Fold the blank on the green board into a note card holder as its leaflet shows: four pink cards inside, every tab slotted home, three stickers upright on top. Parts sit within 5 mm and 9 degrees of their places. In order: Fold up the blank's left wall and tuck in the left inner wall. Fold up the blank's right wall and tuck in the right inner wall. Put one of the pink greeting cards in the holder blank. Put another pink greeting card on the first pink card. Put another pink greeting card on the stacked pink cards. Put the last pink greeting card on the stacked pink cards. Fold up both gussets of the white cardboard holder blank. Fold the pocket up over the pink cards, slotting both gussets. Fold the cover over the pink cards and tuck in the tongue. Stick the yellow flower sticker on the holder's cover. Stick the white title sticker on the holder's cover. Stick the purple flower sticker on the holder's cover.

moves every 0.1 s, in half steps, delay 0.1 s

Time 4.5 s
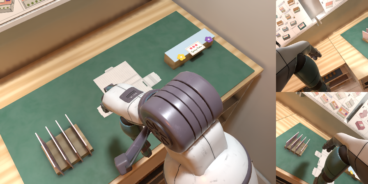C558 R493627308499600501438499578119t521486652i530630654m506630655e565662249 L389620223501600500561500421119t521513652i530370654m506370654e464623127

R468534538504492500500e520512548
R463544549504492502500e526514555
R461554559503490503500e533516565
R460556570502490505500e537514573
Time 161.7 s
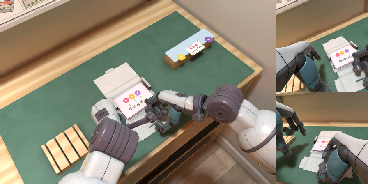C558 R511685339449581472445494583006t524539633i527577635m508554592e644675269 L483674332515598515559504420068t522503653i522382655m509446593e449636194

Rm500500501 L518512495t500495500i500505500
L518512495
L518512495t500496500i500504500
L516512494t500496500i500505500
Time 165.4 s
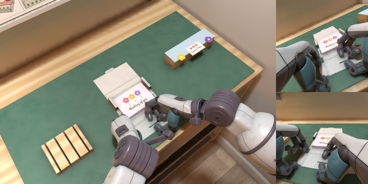C558 R511691339449581472446495584007t526539632i526579636m508554593e646675270 L495691327516598512558501419024t524473639i524410641m509446589e456644191

R497520501t492495504 Lm500500496
L500512500t500497498i501505497m500500496
Rt492495504 Lm500500496
Rt491494504 Lt500497498i501506497m500500497
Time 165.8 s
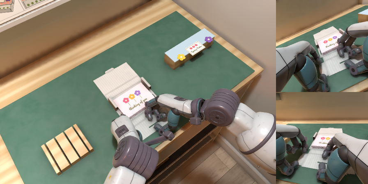C558 R510691339449581472446495584007t526539633i526579636m508554593e646675270 L495692327516598513558501419021t524470638i524411640m509446583e456644191

Lt500494494i502509492m500499497
hold
Rt491494504
Rt490494504
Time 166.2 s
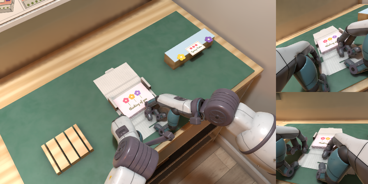C558 R510691340449581472446495584008t525539633i526579636m508554593e646675270 L495693327516598513558501419023t525471634i525410636m509445579e456644191

hold
hold
hold
Rt490494503 L500494500502500501500i501509497m500499499
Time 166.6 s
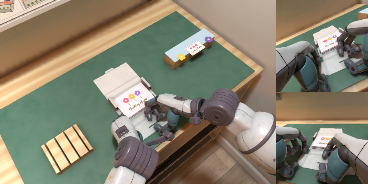C558 R510691340449581472446495584008t525538633i526579636m508554593e645675270 L495693327516598513558501419023t525471633i525409635m509445579e456644191

L502486501503500503500
L502484501
L502488501
L503490503t500491498i502511497
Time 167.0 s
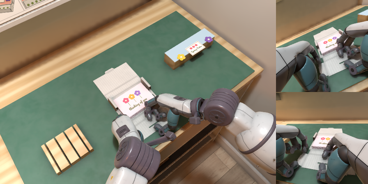C558 R510691340449581472446495584008t524538633i526579636m508554593e645675270 L495691327515598514558503419024t525471633i525409636m509444578e456644191

L503488503e494494504
L505488504e494494504
L507490505
L508494508500500500500t501493498i501506498
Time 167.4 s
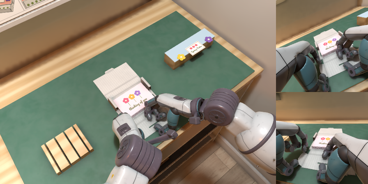C558 R510690340449581472446495584009t524538633i526579636m508554593e645675270 L496688328515598514558503419016t524467633i526417634m509444578e456644192

L507496510t500496499i500504499
L506498507t499506502i499499503m500501515
Lt499505502i499499503
Lt499503502i499497503
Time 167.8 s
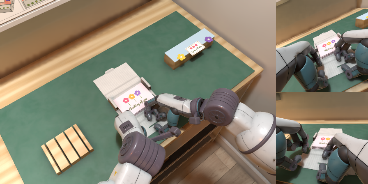C558 R510690340449581472446495584009t524538633i526579636m508554593e645675270 L498687329515598514558503419007t525461631i527422633m509445581e456644194

R499502502500500500500 Lt500497499i500502499m500500502
Lt501492497i501507497m500501496
Lt501490496i502510496
Rt496497501 Lt501492498m500500496
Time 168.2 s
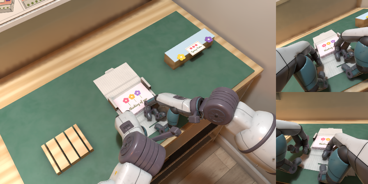C558 R510690340449581472446496584011t520536635i526579636m508554593e645675270 L498687329515598514558503419007t524462632i526423634m509446591e456644194

Rt497498501 Lt500495499m500500496
Rt498498500 Lt499506504i498493504m500500503
R502518501t499498500 L503502503t499508503i498492504m499500506
R504526502502498501500t499499500 L505502504t499505503i499495503
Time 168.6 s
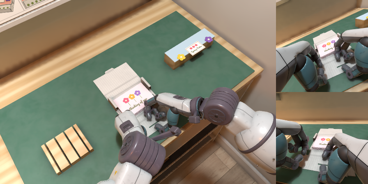C558 R510690340449581472446495584011t520536635i526579636m508554593e645675270 L498687329515598514558503419000t525454630i528430631m509446587e456644194

R504528500t499500500 L505504504501500498500t500504501i500496501
Rt498500501 Lt500506500i499494500
Lt500509500i499491500
Rt496499502 Lt500510500i498490500
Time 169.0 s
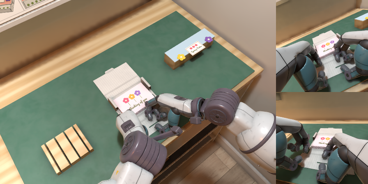C558 R511691340449581472445495584009t525537632i526579636m508554593e646674271 L499687329515598515558503419009t524463633i526421636m508446593e457645194

L499502502t500510500i499490500
Rt495500502 Lt500508501i499493500
R497520501t495500502
hold
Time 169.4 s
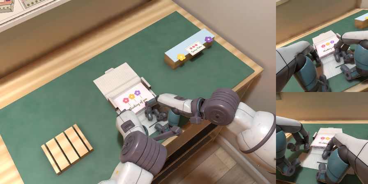C558 R511691340449581472445495584009t525537632i526579636m508554593e646674271 L499687329515598515558503419027t524475633i525409635m508446593e457645194

Rt494500502
Lt500500499
L488498497t500499500
L476492489t500497499i500503499m500500499
Rt493501502 L467498481t500498500i500502500m500499500
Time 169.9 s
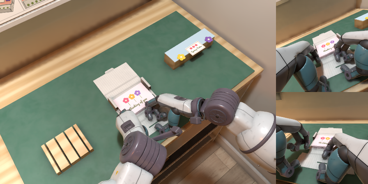C558 R511691340449581472445495584009t525538632i526579636m508554593e646674271 L498687329515598515558503419029t524476634i524407635m508446593e457644194

L464512477t500496500i501505500
Rt493501501 L472526483t500495500i501505500
L484536493i501505500
L500532504t500497500i500505500e504506500
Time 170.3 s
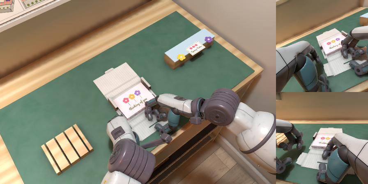C558 R511691340449581472445495584008t524538632i526579636m508554593e646674271 L492688325515598515558503419023t524472634i525412635m508445593e454642187

L512516512t500497500i500505500e508508512
Rt493501502 L517500516i500505500e509508519
L517496516t500498500e507508518
R497522501502500501500 L520494515t500499499i500503499m500500499e507508518
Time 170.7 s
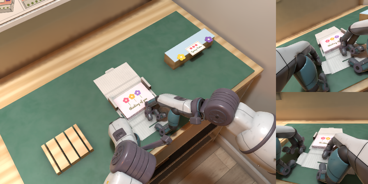C558 R510691340449581472445495584008t524538631i526579636m508554593e646674271 L493692326515598515558503419017t524469634i526417635m508445593e455643188

R498522504 L523494517t501495498i501506498m501501496e508508521
L526498520t501492497i501509497
Rt495500502 L524502519t501492497m500500496
L520504520t501491497i501507498m500500496
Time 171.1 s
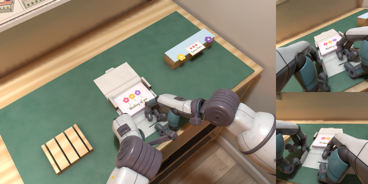C558 R511691339449582472446494584007t524539631i526579636m508554593e646674270 L497689328515598515558504419013t524467633i526422633m509446590e457645192

L517506521t501491498i501505499m500500496
Rt494499503 L514512517t500500501i499493503m500501500
L511516514t499502502m500498505
Rt494498503 L508514508t499504502i498490504m500500507
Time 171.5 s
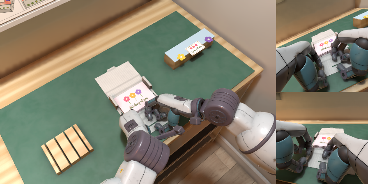C558 R510691340449582472446494584007t524540631i526579636m508554593e646674270 L501690332515598515558503419002t525459631i528428632m509446586e460647196

Li499494502
Rt493497503
R499502502500500500500 Li499498501
Rt493497503
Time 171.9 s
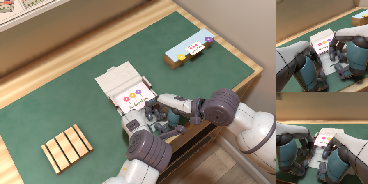C558 R511691340449582472446494584007t524540632i526579636m508554593e646674270 L503691332515598515558503419011t524463633i526418636m509446593e461648197

Rt495496502 Li499501501
Li500501500
Rt498498501 Li500502500
R500510500 Li500502499
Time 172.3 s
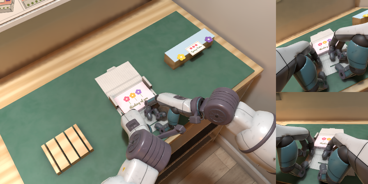C558 R510690340449582472446495584008t521538634i526579636m508554593e646674271 L502692332515598515558503419011t524463633i525418637m509446593e461648197

R500518500t499497501 Li500502499
R500526500 Li500502499
R501526498t499498502 L496496498
L489490495
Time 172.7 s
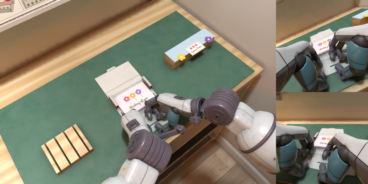C558 R510691340449581472446494584008t523538632i526579636m508554593e646674271 L502691332515598515558503419010t524463633i526420636m509446593e461648197

R496522498 L484484493i500501500
L483482490t501502501i500498500
L476480485
Rt496496504 L467480481t500501500
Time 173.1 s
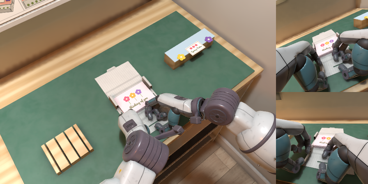C558 R511691340449582472445495584007t525539632i526579636m508554593e646674271 L500688330515598515558503419010t524464633i526420635m509446593e459646195

L470484484t500504500i500496500
L477490488
L487496494t500503500
Rt495496504
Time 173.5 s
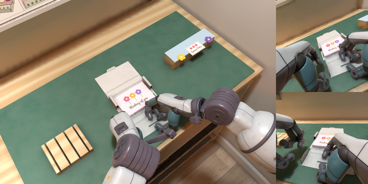C558 R511691340449582472445495584007t525539632i526579636m508554593e646674271 L494684327515598515558503419016t524467633i526416635m509446593e455643190

Rt495495504
hold
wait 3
L497504503
Rt494495504
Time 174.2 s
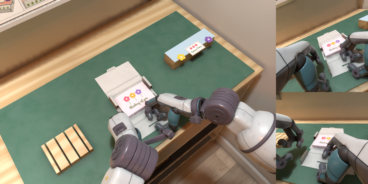C558 R511691340449582472445495584008t525539632i526579636m508554593e646674271 L494684326515598515558503419017t524468633i526415635m509446593e455642190

hold
hold
R496496498 L498494504
R498474499503500499500t494493504i499501499 L502488505501500498500t500498500i500502500
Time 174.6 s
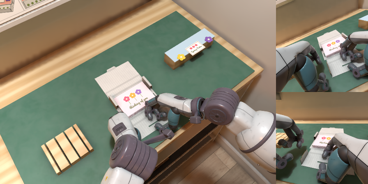C558 R511691340450582472445495584008t524539632i526579636m508554593e646674271 L494684326515598515558503419017t524468633i526415635m509446593e455642190

R502464505503500497500t496493503i500501500 L519490517509500491500t500498499i500502499e503502503
R511466509504500495500t503500499i500501500 L540502529514500482500t500499500i500501500
R519482511506502492500t505501498i500503500 L556512536519502476500
R522492514507502490500 L565516542524502471500t500498499i500503499m500500499
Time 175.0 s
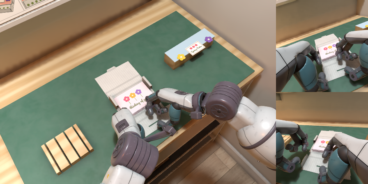C558 R512684341452584474445495584014t521533635i526580635m508554593e645674273 L499683331524595522558504419015t524467633i526417635m509446593e456644191

R521496516508500488500t502497499i499505500 L564518544525502469500t499500500i500501500m500499500
R521498516506500487500t501499499i500502500 L560518542524500471500t500497500i500504500e544534495
R522498514506500487500t500496500i499504500 L537512525517500481500t500500501i500500501m500500501e527520494
R520496513508500488500t501499500i500501500 L515506506t501497499i501504499m500500499
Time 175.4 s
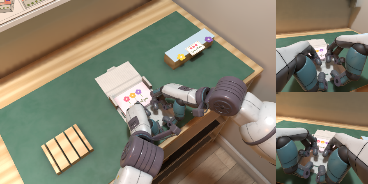C558 R517683345459589479446495584017t524532633i526584635m508554593e646674276 L513685341543583536558505419012t524465633i526419635m509445593e465651191

R520498513508500486500t500496500i499504500 Lt500501500i500501500m499500500
R520496513506500487500t500499500i500501500 Lt500498500i500502500
R521498516506500487500t500496500i499504500 Lt500498499i500502499m500500499
R521498516506500487500t500499500i500501500 Lt500500501i500501500m500500501
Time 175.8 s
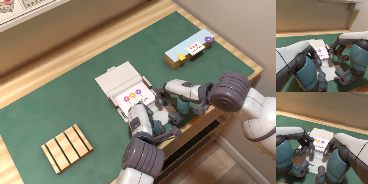C558 R522682348467593484445496584021t524529633i525587635m508554593e648673280 L514685341544582537558506419010t524464633i526421635m508445592e466652190

R522498514508500488500t500495500i499504500 Lt500501500
R522496514508500488500t500499500i500501500 Lt500497499i500503499m500500499
R520496513506500485500t500496501i499504501 Lt500499500i500500501m501500500
R518498513506500487500t498494507i498506507 L500502500t500499500i500501500
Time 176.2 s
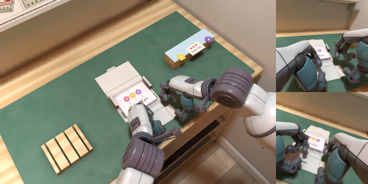C558 R527682352476596489445496584026t524526634i525590635m508554593e649672283 L514685341544582537558506419007t524462632i526423634m508446592e466652190

R511500509503500493500t496493508i498505507 Li500498501m500500501
Rt498496506i499504506
Rt498499503i499502503
Rt499499502
